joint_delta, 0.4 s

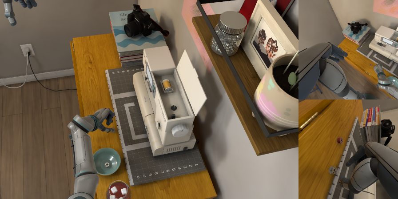R joints 88 16 79 93 -123 -62 37, 593 112 53, 54 -25 -80, 41 91 0, 13, tips 15 25 122, 15 70 123, 6 36 87, -8 31 78, -18 32 70. L joints 170 -17 -50 37 138 164 144, 397 199 658, 7 -36 -93, -58 -77 26, 93, tips 15 10 122, 21 -103 119, 4 -105 123, -13 -106 119, -28 -102 98. Torso joints 844. Camera 369 -548 1222, 31 50 -81, 89 -45 6

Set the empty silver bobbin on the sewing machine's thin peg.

R485498490494470513510499t500500500i500501500m500500500r500500499l500500500
